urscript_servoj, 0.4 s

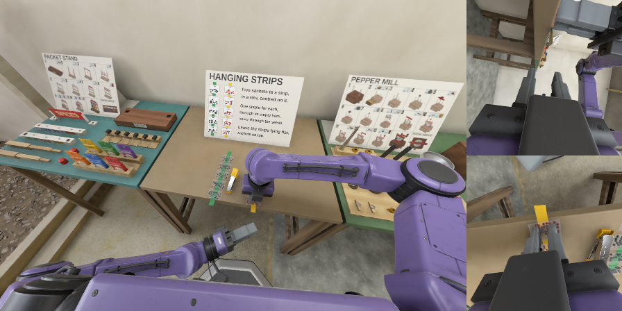R joints 90 35 85 121 -60 -103 -58, 376 -55 774, 0 0 -100, 6 100 0, 16. L joints 5 53 108 136 -93 16 15, 272 -46 762, 44 -90 0, 0 0 100, 30. Torso joints 595. Base. Camera 126 5 1307, 64 4 -76, 7 -100 0
servoj([1.5765, 0.6029, 1.4810, 2.1098, -1.0499, -1.8037, -1.0057]) # right
rq_move(212) # right
servoj([0.0901, 0.9302, 1.8853, 2.3751, -1.6289, 0.2864, 0.2698]) # left
rq_move(175) # left
set_torso([0.595])
set_base([0.000, 0.000, 0.0000])

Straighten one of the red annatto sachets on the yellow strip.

servoj([1.5802, 0.6035, 1.4793, 2.1102, -1.0457, -1.8026, -1.0068]) # right
servoj([0.0902, 0.9302, 1.8858, 2.3757, -1.6261, 0.2860, 0.2680]) # left
set_base([0.000, 0.000, 0.0002])
